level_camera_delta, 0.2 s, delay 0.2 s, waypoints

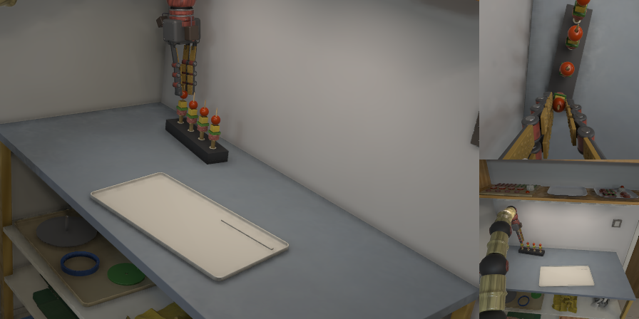R -82 564 1733, 11 99 -11, -69 0 -73, 19. Base. Camera 691, 5 40 92, 99 -12 0

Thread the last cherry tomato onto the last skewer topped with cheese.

R499507499500500500513 B500500500
